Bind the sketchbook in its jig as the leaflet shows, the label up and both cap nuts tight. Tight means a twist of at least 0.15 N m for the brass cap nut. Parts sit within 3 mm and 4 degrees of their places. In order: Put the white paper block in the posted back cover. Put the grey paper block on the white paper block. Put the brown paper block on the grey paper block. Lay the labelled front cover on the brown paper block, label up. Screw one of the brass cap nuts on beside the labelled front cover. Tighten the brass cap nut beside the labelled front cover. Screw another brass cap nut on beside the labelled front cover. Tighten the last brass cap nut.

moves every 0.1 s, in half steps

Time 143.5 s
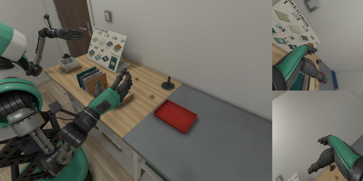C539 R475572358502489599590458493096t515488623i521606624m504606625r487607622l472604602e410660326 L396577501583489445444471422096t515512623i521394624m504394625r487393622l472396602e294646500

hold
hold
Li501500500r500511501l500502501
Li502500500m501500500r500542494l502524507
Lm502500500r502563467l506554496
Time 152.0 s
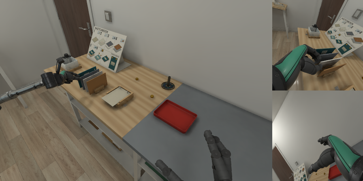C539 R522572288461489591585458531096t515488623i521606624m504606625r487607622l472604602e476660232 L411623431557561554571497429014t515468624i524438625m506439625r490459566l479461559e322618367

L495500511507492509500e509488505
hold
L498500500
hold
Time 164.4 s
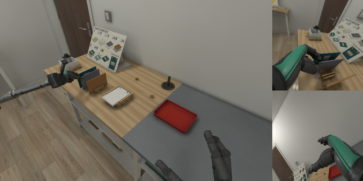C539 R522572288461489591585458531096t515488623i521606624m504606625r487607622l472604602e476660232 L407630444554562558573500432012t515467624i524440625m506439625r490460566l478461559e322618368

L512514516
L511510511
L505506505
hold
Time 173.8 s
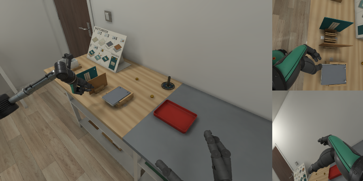C539 R522572288461489591585458531096t515488623i521606624m504606625r487607622l472604602e476660232 L431629415571564530570439464012t515467624i523440626m506439625r490460565l478460558e342618368

L476492517530508520500l501500501e475484505
L476492517532508520500l501500501
L474492517532510522500
L474492519530510522500
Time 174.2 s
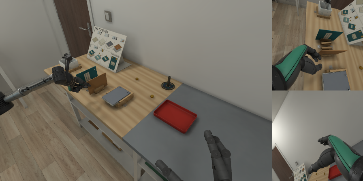C539 R522572288461489591585458531096t515488623i521606624m504606625r487607622l472604602e476660232 L426628419564566541575460447012t515467624i523440626m506439625r490460566l479461559e337615369

L474494519530508520500
L476494517530508520500
L476494517530508520500
L476494517530508520500
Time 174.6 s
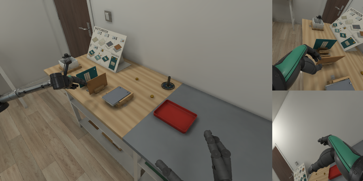C539 R522572288461489591585458531096t515488623i521606624m504606625r487607622l472604602e476660232 L420626424557564551575485436012t515467624i523440626m506439625r490460566l479461559e332614369

L480496514524506515500
L485496508517504510500
L491498505509502505500
hold
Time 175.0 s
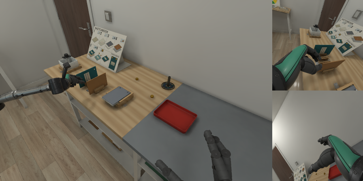C539 R522572288461489591585458531096t515488623i521606624m504606625r487607622l472604602e476660232 L417626426554562558573500432012t515467624i523440626m506439625r490460566l479461559e328614369

hold
hold
L504504504
L509510511e508496501
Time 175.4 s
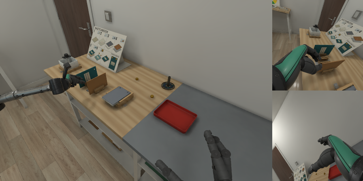C539 R522572288461489591585458531096t515488623i521606624m504606625r487607622l472604602e476660232 L417626427554561558573500432012t515467624i523440626m506439625r490460566l479461559e328614369

L514516518
L518520520
L518522520
L518520518
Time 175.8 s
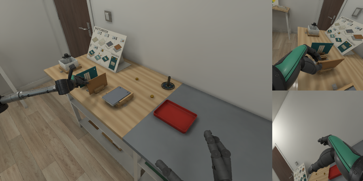C539 R522572288461489591585458531096t515488623i521606624m504606625r487607622l472604602e476660232 L421631432554561558573500432012t515467624i523440626m506439625r490460566l479461559e332615369

L514514514
L509510509
L503506506
hold
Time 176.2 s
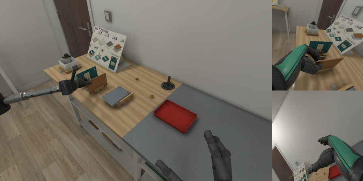C539 R522572288461489591585458531096t515488623i521606624m504606625r487607622l472604602e476660232 L423633434554561558573500432012t515467624i523440626m506439625r490460566l479461559e334616369

L500498500
hold
Lt500498500i500504499m500502500
Lt500496500i500506499m500504500
Lt500496500i500505500
Lt500496500i500504500m500504500
